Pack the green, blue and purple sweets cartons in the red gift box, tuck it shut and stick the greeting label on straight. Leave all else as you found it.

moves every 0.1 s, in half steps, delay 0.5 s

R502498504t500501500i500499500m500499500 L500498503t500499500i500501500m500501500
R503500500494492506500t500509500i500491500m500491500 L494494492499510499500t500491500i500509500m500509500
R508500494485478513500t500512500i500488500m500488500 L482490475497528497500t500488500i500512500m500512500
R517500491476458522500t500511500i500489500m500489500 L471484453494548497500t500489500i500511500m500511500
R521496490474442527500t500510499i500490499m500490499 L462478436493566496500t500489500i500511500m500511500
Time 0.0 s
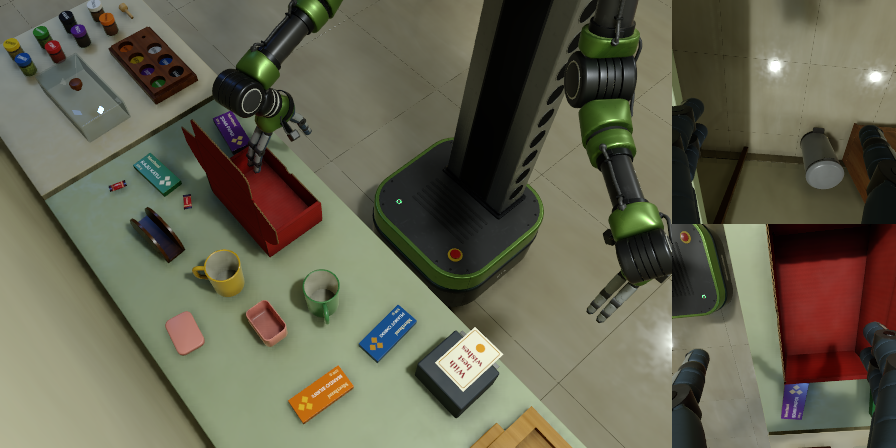C559 R468775464500600500422500437126t500425646i512574647m488574647e507690515 L635776374500600500578500563126t500575645i512426647m488426647e619711449

R528494494475428529500t500511500i500489500m500489500 L455474426491576497500t500489500i500511500m500511500
R530492498482420527500t500511500i500489500m500489500 L452472420489582497500t500489500i500511500m500511500
R533490504492416523500t500512500i500488500m500488500 L452472420490584499500t500489500i500511500m500511500
R533488509503414517500t500511500i500489500m500489500 L450472419489584500500t500489500i500511500m500511500
R536488509514414511500t500500499i500500499m500500499 L452472418489584500500t500499500i500500499m500500499
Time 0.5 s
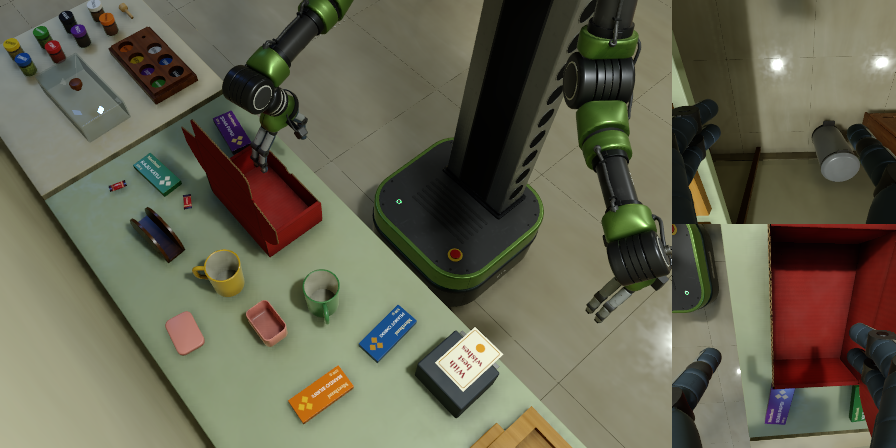C559 R470776462491599489436486425104t500438646i512560647m488560647e515698522 L631774368501600498589500545105t500562646i512439647m488439647e618710447

R536488509523414505500t500504500i500497500m500497500 L452474418489584503500t500497500i500503500m500503500
R538486509530416501500t500504500i500496500m500496500 L453474419489584503500t500497500i500504500m500504500
R541486509534418496500t500504500i500497500m500497500 L453472419489584506500i500505500m500505500
R543484510532418495500t500506500i500495500m500495500 L457474426490576504500t500496500i500505500m500505500
R544484509530418492500t500501500i500499500m500499500 L463476437492564506500t500498500i500501500m500501500
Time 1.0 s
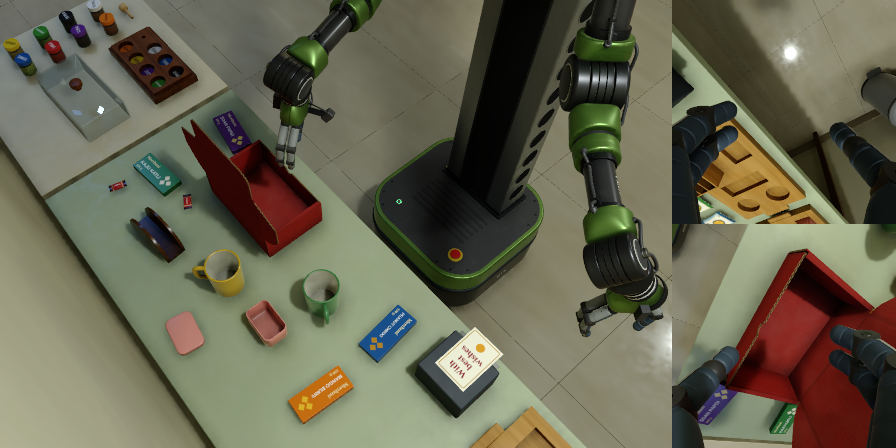C559 R476774462487597477491476403074t500454646i512545647m488545647e527707531 L621769351499600491599500487075t500547646i512454647m488454647e614709444

R544484512523416494500t500505500i500496500m500496500 L476482458493544504500t500494499i500504500m500504500
R544486512514414497500t500501500i500499500m500499500 L488490478t500499500i500501500m500501500
R540486513506412500500 Lt500495500i500505500m500505500
R541486515500410500500t500499500 Lt500501500i500500499m500500499
R540486513500410500500 Li500499500m500499500
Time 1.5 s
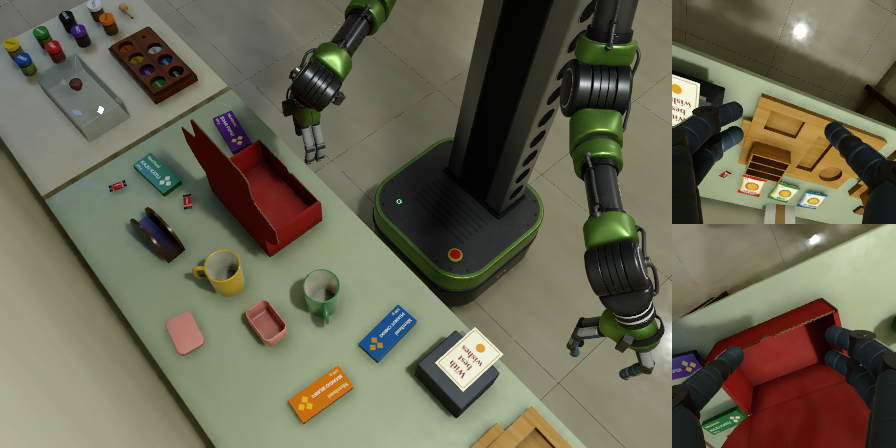C559 R484771463498600494547496412066t500458646i512542647m488542647e531707529 L612764334490599489577501436068t500543646i512458647m488458647e614706438

R541486512500410500500 Li500498500m500498500
R541486512500410500500
R541486512499410501500 L500498503
R541486512497410500500
R541486512497410500500
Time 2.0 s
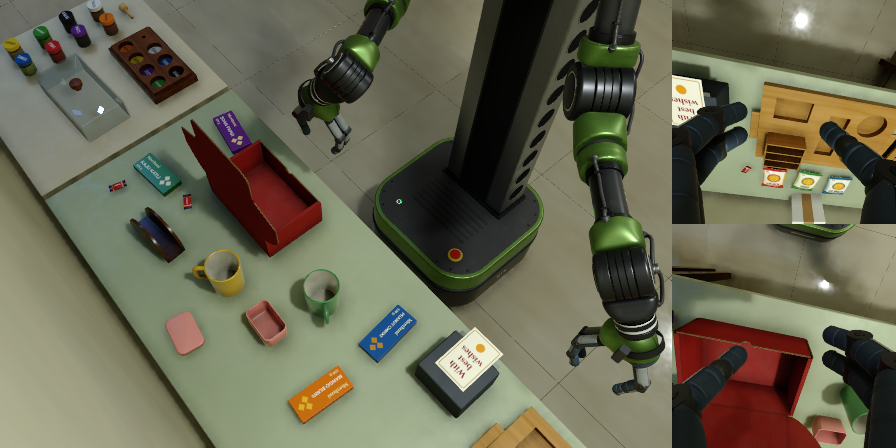C559 R493768465500600500590500456064t500459646i512541647m488541647e539712539 L610763331487598488570500429063t500541646i512460646m488460646e614705436

R540486510499410499500
R540486510500410500500
R537486511500418500500
R531488511500430500500
R520492508499452501500
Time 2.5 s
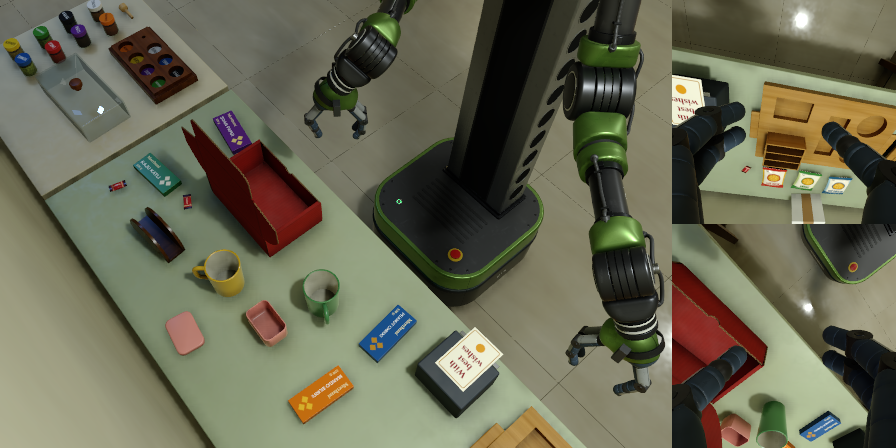C559 R501766467500600500598500519064t500459646i512541647m488541647e545715553 L610763331487598488570500429065t500542645i512459646m488459646e614705436

R511494505497472500500
R504498504
hold
R500500503500500500500
hold
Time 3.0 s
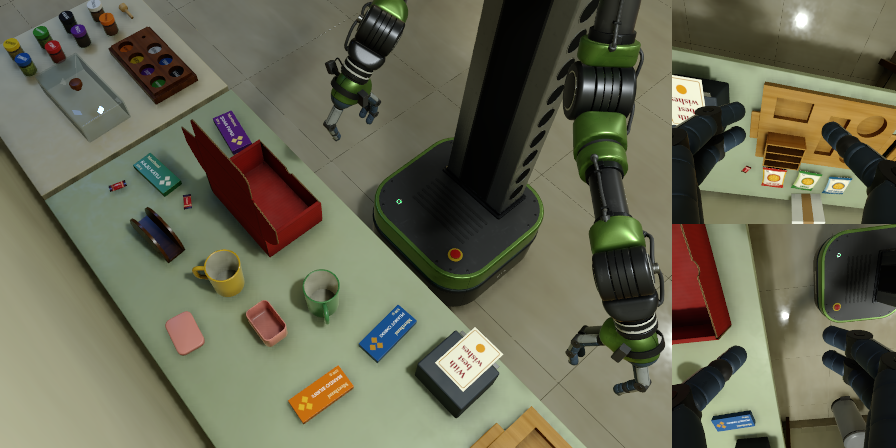C559 R509763468500600501574500567064t500459646i512541647m488541647e548716562 L610763331487598488570500429065t500542645i512459646m488459646e614705436

hold
R500498503
hold
R499496504 L500496506
R500496506
L499496507
L500496506
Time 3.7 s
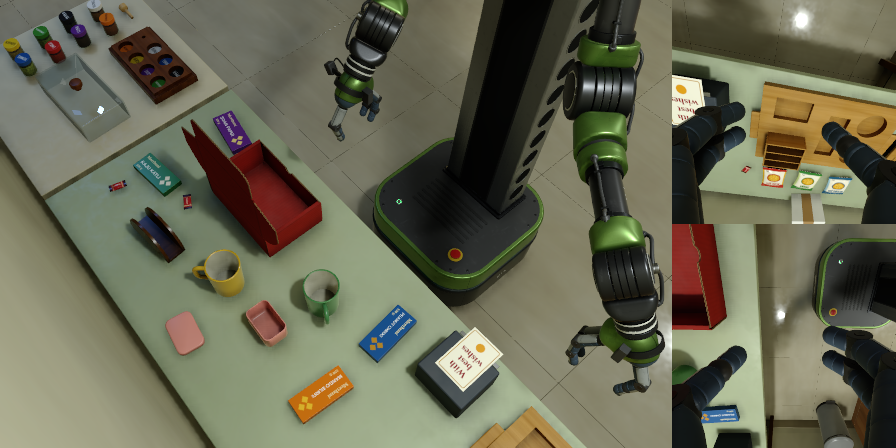C559 R509763469500600500571500571064t500459646i512541647m488541647e548716563 L610763331487598488570500429065t500542645i512459646m488459646e614705436

hold
hold
hold
B501497500
B505491500
B510481500
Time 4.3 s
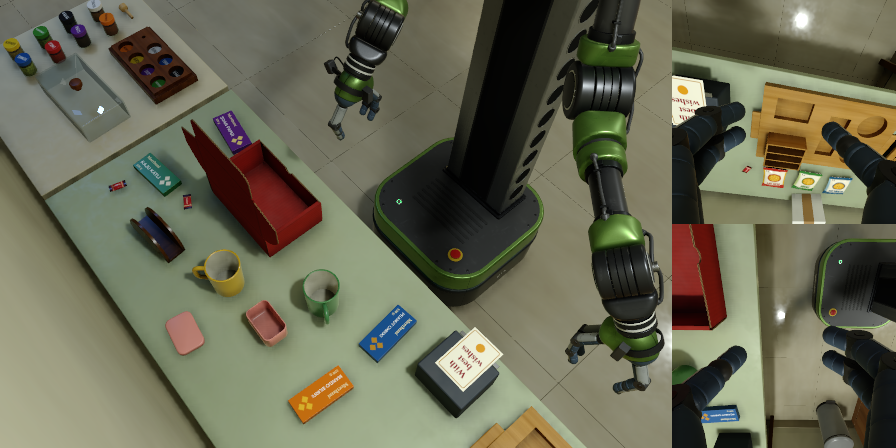C559 R509763469500600500571500571064t500459646i512541647m488541647e548716563 L610763331487598488570500429065t500542645i512459646m488459646e614706437

B515471500
B519462500
B523455500
B527448500
B529442500
B531439500
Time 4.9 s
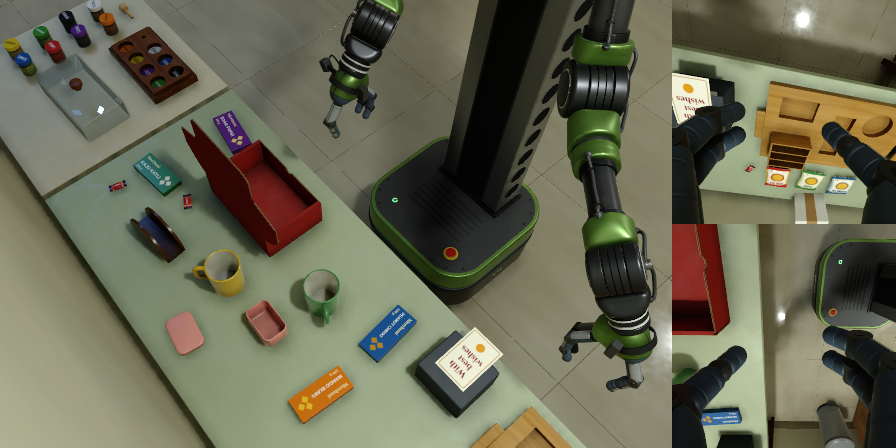C559 R503762472499600500571500571064t500459646i512541647m488541647e542716567 L604763334487598488570501429065t500542645i512459646m488459646e607706440

B532437500
B533437500
B532437500
B531439500
B529443500
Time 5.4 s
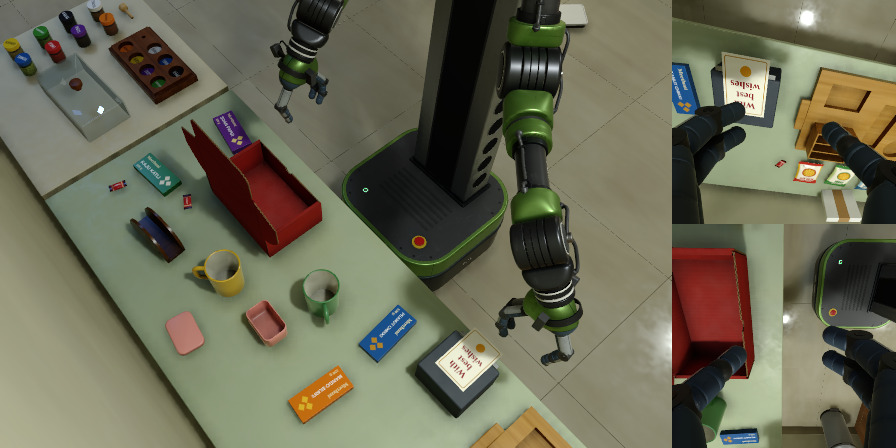C559 R474763485500600500571500571064t500459646i512541647m488541647e514716579 L575763347487598488570500429065t500542645i512459646m488459646e579706453

B526449500
B523456500
B519463500
B514472500
B509481500
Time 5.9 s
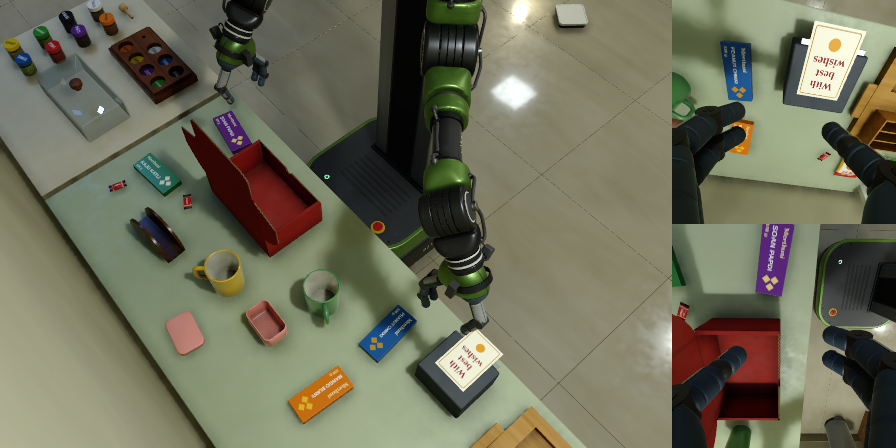C559 R441763499500600500571500571064t500459646i512541647m488541647e481716593 L543763362488598488570500429065t500542645i512459646m488459646e547706467

hold
hold
hold
hold
hold
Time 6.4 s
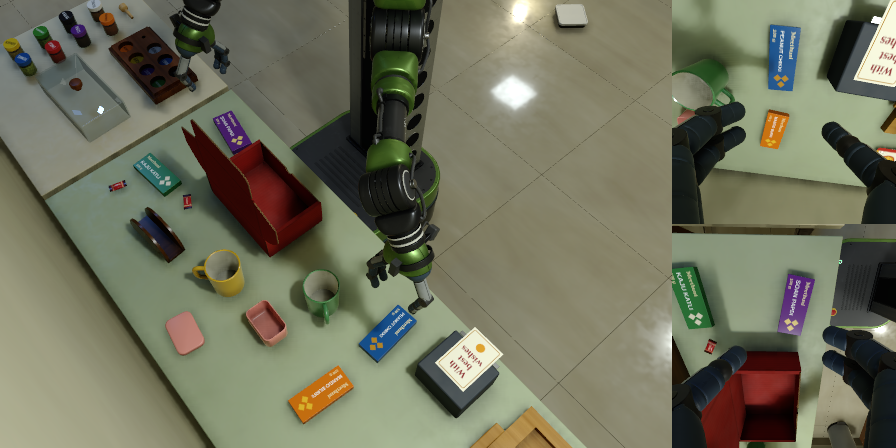C559 R423763507500600500571500571064t500459646i512541647m488541647e463716602 L524763370488598488570500429065t500542645i512459646m488459646e529706475

hold
hold
hold
hold
hold
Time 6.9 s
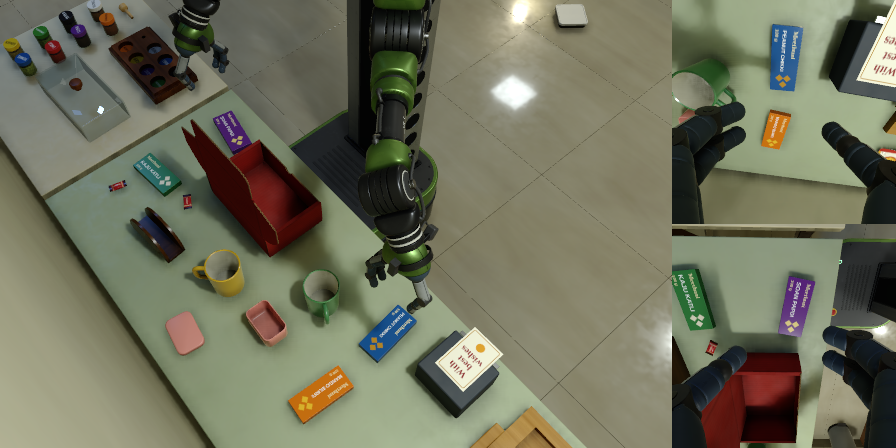C559 R424763507499600500571500571064t500459646i512541647m488541647e463716601 L525763369487598488570501429065t500542645i512459646m488459646e529706475

hold
hold
hold
hold
R500506503e499506499 L500504503e500506497
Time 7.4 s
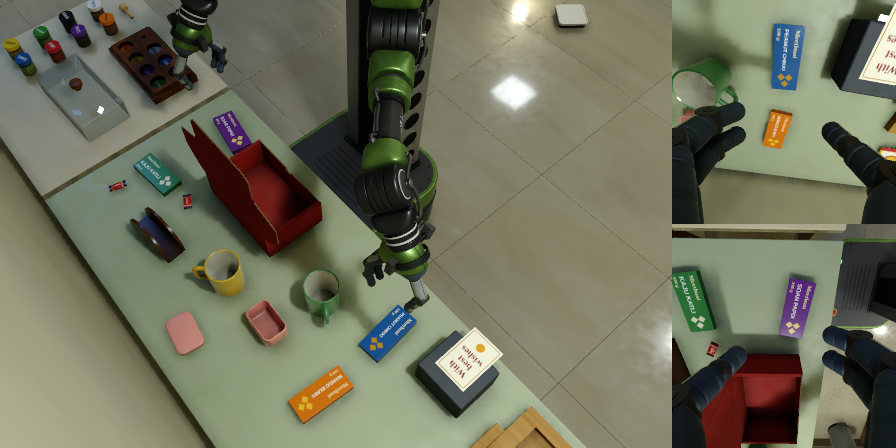C559 R423763507500600500571500571064t500459646i512541647m488541647e463716602 L525763370487598488570500429065t500542645i512459646m488459646e528706475

R502518504e499520499 L502518504e500520497
R503538503e499538499 L503536503e500536497
R501554501e499550499 L501554501e500548497
R500566503e499554499 L500564503e500554497
R499564501e499556499 L500562503e499554499
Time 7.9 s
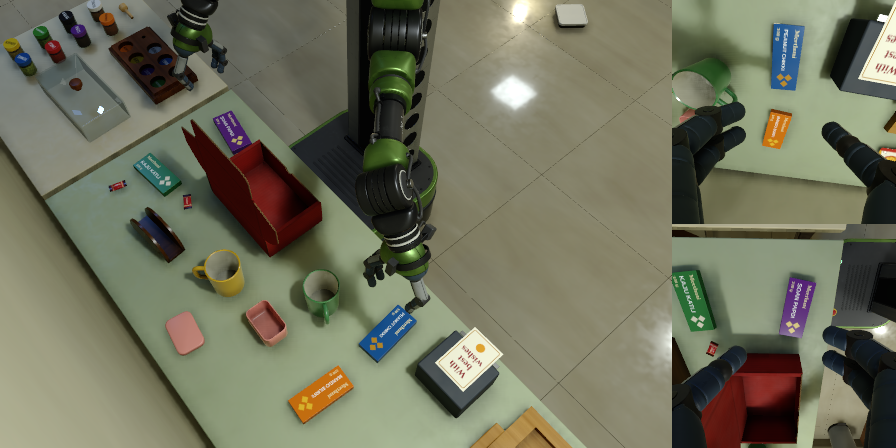C559 R423763507500600500571500571064t500459646i512541647m488541647e463716602 L524763370487598488570500429065t500542645i512459646m488459646e528706475

R499556504e500554500 L500556503e499554499
R500554503e499554499 L500552503e499554499
R502550504e499554499 L500550503e499554499
R500550503e500554497 L500548503e499554499
R500540503e500554497 L500538503e499554499
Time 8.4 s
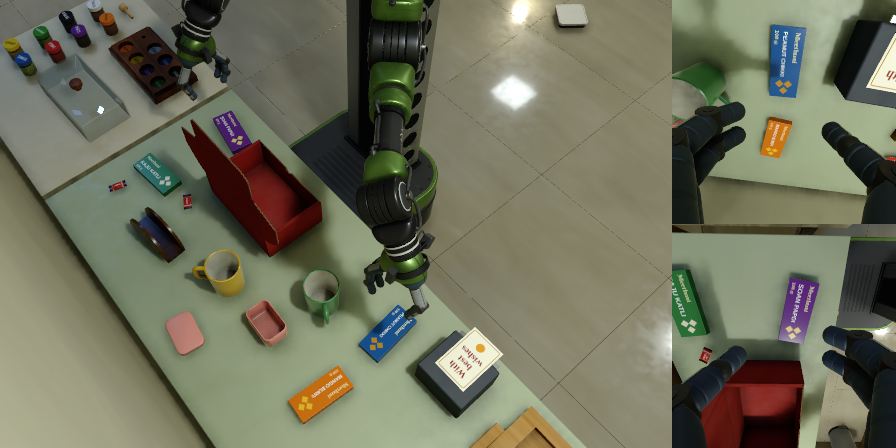C559 R424774507500600500571500571064t500459646i512541647m488541647e463725602 L525774370487598488570500429065t500542645i512459646m488459646e528715475

R500526503e498540496 L500524503e499538499
hold
L500500503
hold
hold
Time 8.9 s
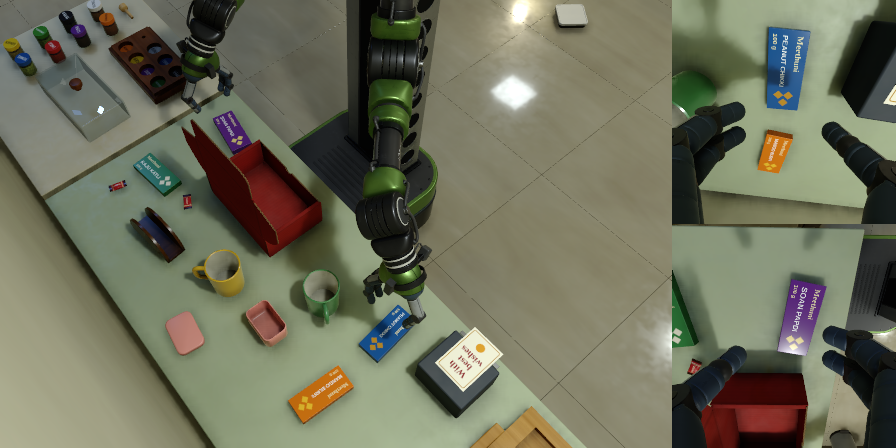C559 R424784507500600500571500571064t500459646i512541647m488541647e463736602 L525785370487598488570500429065t500542645i512459646m488459646e528726475

hold
R477502484
R453504463
R422508439
R405512426
R395512419
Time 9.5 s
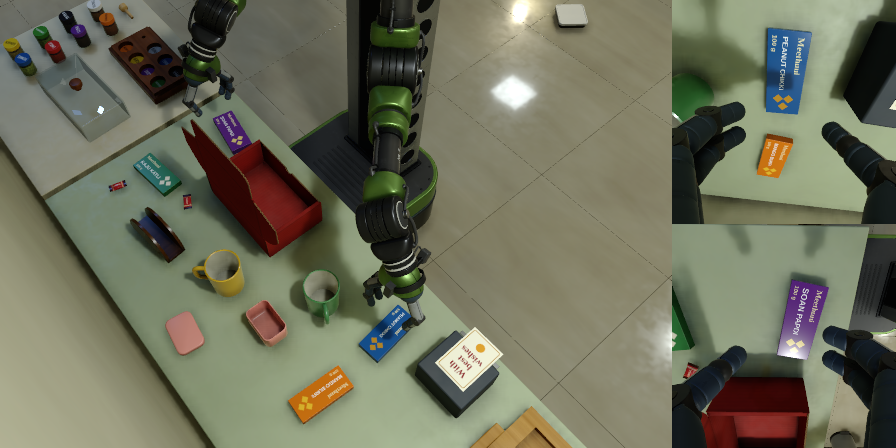C559 R424786507500600500571500571064t500459646i512541647m488541647e463739602 L525786370487598488570500429065t500542645i512459646m488459646e528729475

R391510415
R389510416
R394510417
R405508428
R424506444
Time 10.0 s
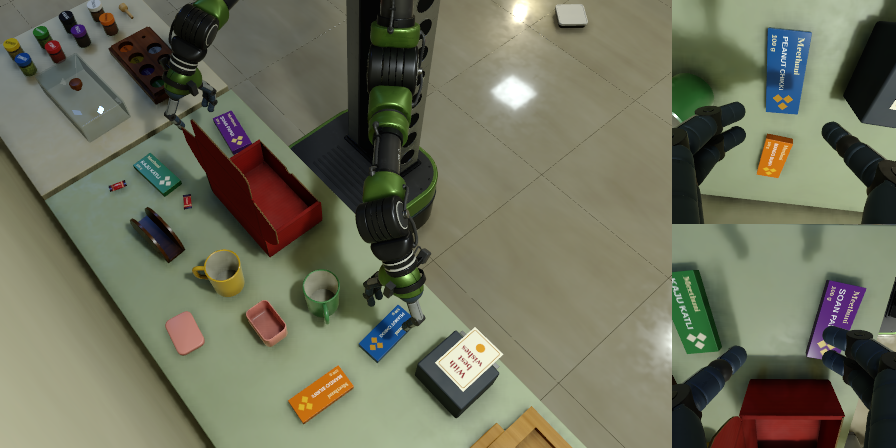C559 R409788495500600501571499571064t500459646i512541647m488541647e456737587 L525786370487598488570500429065t500542645i512459646m488459646e528729475

R453502466497498500500
hold
hold
hold
hold
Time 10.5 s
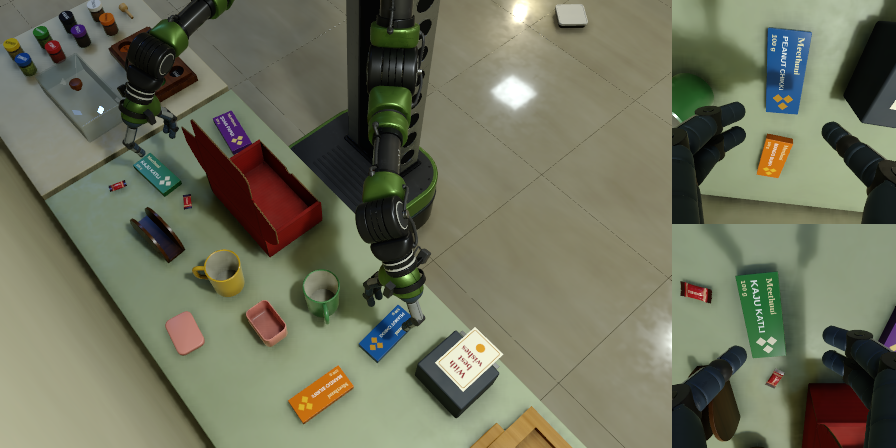C559 R389790479500600501571499571064t500459646i512541647m488541647e443729567 L525786370487598488570500429065t500542645i512459646m488459646e528729475

R500500503
R500512503 L500508503
R500532503 L500526503
R500558503 L502550504
R500582503 L502570504
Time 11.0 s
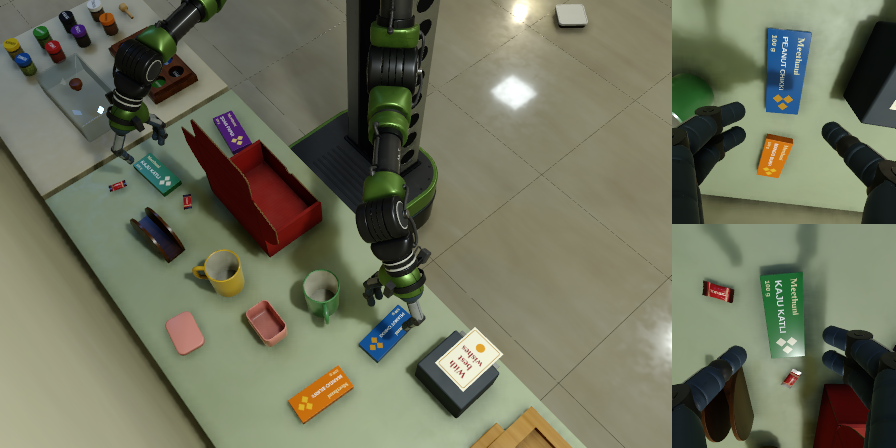C559 R386790477500600500570500571064t500459646i512541647m488541647e441728565 L525786370487598488570500429065t500542645i512459646m488459646e529729475

R500594503 L503582503
R502596504 L500590503
R501580501 L500586503
R502558504 L499580504
R503534503 L500562503
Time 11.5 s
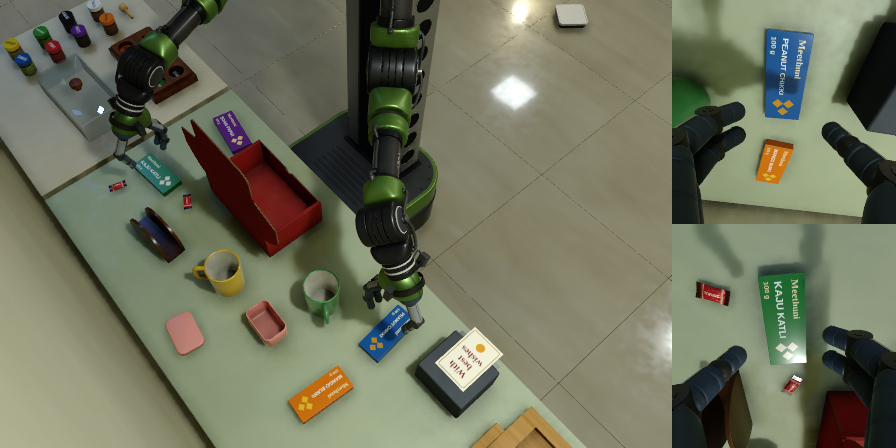C559 R386798477500600500570500571064t500459646i512541647m488541647e440727564 L525793370487598488570500429065t500542645i512459646m488459646e529729475

L502546504
L502526504
R500498503
hold
hold
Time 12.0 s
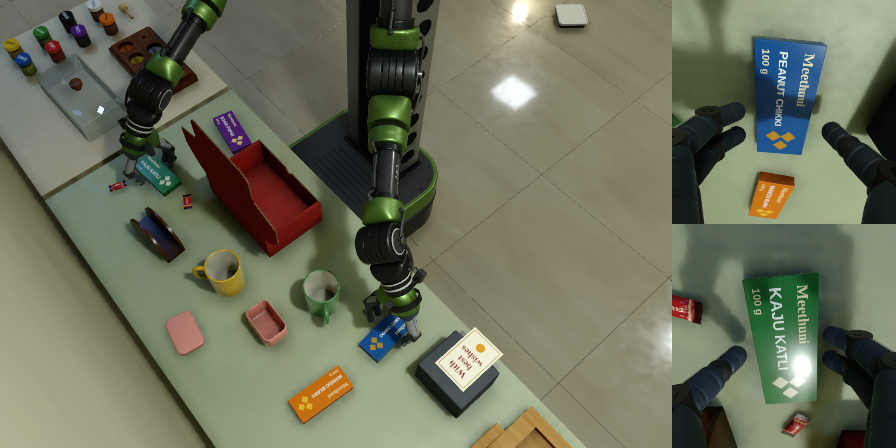C559 R386814477500600500570500571064t500459646i512541647m488541647e438724559 L525810370487598488570501429065t500542645i512459646m488459646e528726471

hold
Rt500505500i500495500m500495500 Lt500495500i500505500m500505500
hold
Rt500505500i500495500m500495500 Lt500495500i500505500m500505500
Rt500505500i500495500m500495500 Lt500495500i500505500m500505500
Rt500505500i500495500m500495500 Lt500495500i500505500m500505500
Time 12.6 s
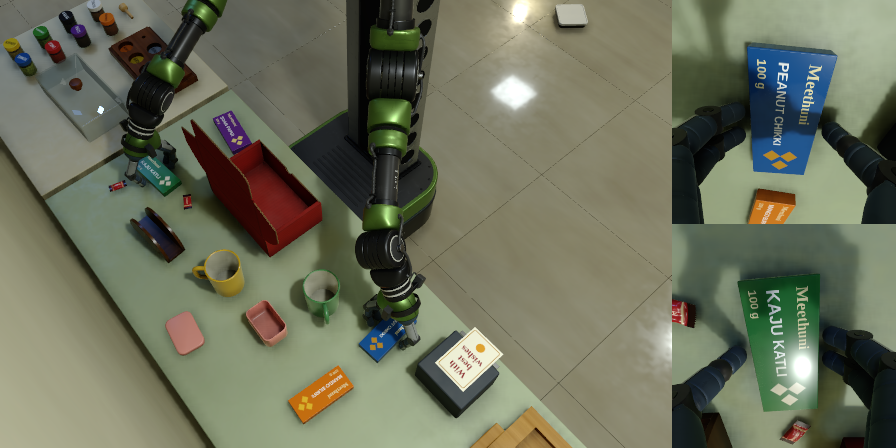C559 R386814477500600500570500571064t500459646i512541647m488541647e438723559 L525814370487598488570500429065t500542645i512460646m488460646e528725469

Rt500505500i500495500m500495500 Lt500495500i500505500m500505500
Rt500502500i500499500m500499500 Lt500498500i500501500m500501500
Rt500505499i500497499m500497499 Lt500495499i500503499m500503499
Rt500509498i500494499m500494499 Lt500492498i500506499m500506499
Ri500493499m500493499 Lt500491498i500507499m500507499
R500492503t500509498i500492499m500492499 L500492503t500491498i500508499m500508499
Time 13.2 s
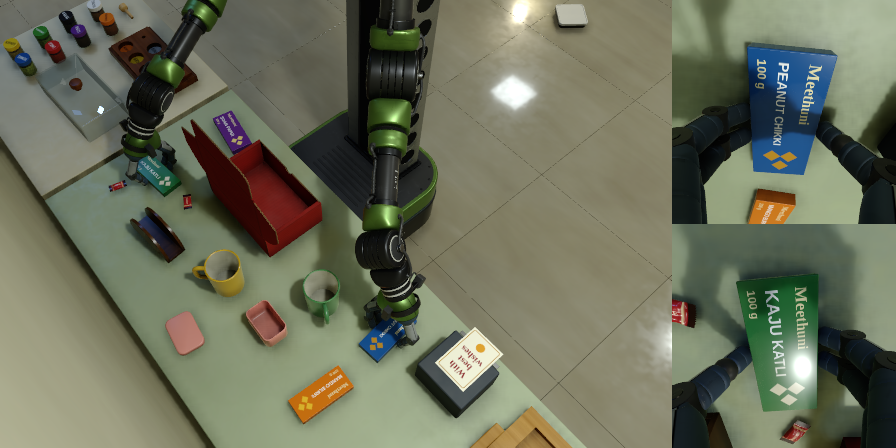C559 R386814477500600500570500571051t500466646i512534647m488534647e438723559 L525814370487598488570500429051t500534645i512466646m488466646e528725469

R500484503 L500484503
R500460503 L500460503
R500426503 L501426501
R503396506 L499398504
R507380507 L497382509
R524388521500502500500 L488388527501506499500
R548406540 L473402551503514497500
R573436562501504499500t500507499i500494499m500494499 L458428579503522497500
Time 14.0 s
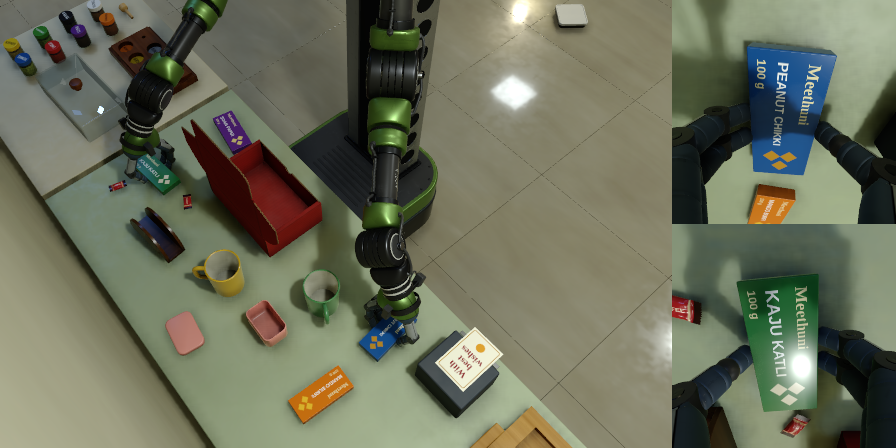C559 R386810477500600500570500571050t500467645i512534647m488534647e439725561 L525809370487598488570500429050t500534645i512466646m488466646e528727471

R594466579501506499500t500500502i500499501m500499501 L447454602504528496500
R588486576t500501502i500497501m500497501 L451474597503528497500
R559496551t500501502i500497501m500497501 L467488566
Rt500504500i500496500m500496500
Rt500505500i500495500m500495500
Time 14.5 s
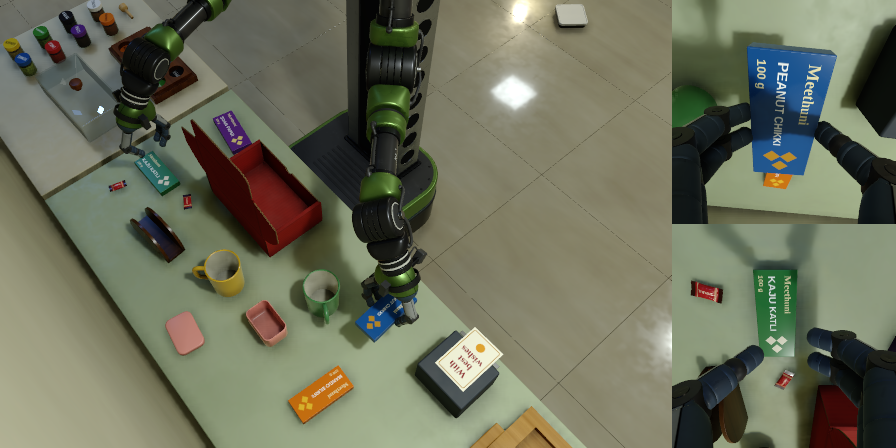C559 R392789481500600499571501570034t500475644i512527646m488526646e446731571 L521789376488599489566500425050t500534645i512466646m488466646e528732481

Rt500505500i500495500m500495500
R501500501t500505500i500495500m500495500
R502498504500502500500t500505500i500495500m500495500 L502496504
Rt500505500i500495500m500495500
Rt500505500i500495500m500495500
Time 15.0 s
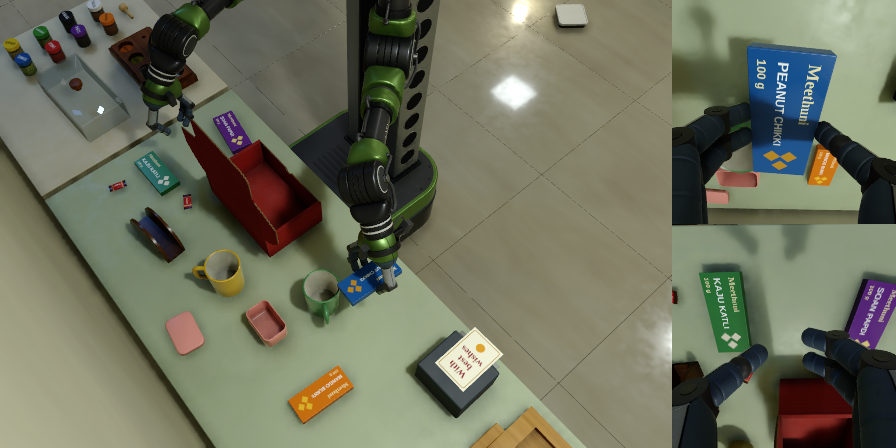C559 R403787491500600500573500569026t500479645i512522646m488522646e453736581 L515786389488599492556500417050t500534645i512466646m488466646e528735492

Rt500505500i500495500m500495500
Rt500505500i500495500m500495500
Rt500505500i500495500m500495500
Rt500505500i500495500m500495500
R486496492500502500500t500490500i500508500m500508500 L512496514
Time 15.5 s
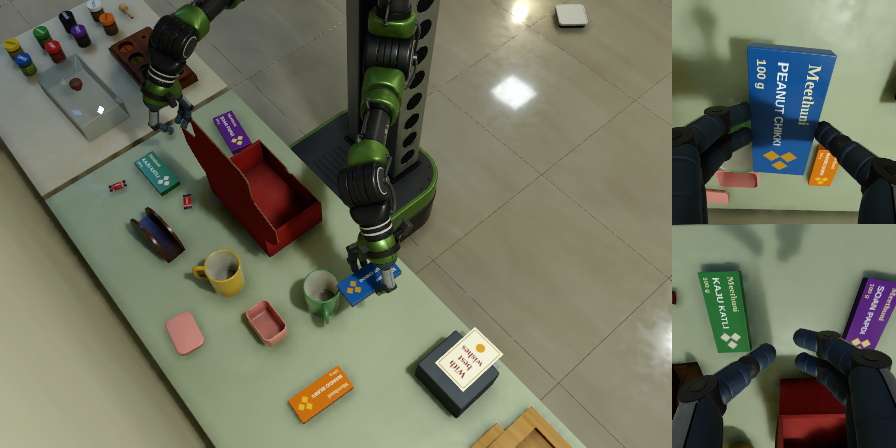C559 R403787491500600500573500568012t500486645i512515647m488515647e453736581 L515786388488599492556500417050t500534645i512466646m488466646e528735492

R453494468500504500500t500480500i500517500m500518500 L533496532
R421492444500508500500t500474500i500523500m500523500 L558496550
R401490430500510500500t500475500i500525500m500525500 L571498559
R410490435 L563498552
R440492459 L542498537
